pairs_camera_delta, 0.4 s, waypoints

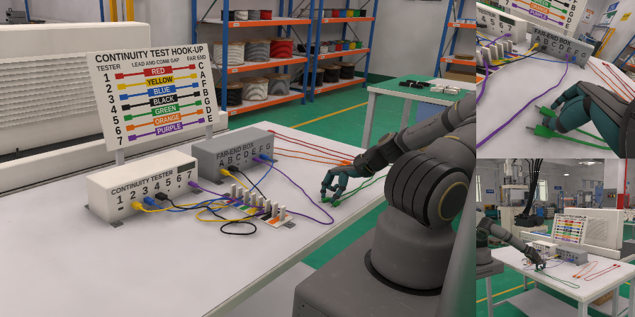R 247 105 1142, -40 91 12, -53 -33 78, 10, tips 13 23 104, 13 56 105, 5 36 63. Base. Camera 525, 3 -93 -37

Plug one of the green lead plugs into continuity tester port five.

position x=+0 y=+1 z=+0 rotation rx=+0.0 ry=+0.1 rz=+0.0 grip=-8 thumb thumb_x=-1 thumb_y=+6 thumb_z=+0 index index_x=+0 index_y=-8 index_z=+0 middle middle_x=+0 middle_y=+0 middle_z=+0
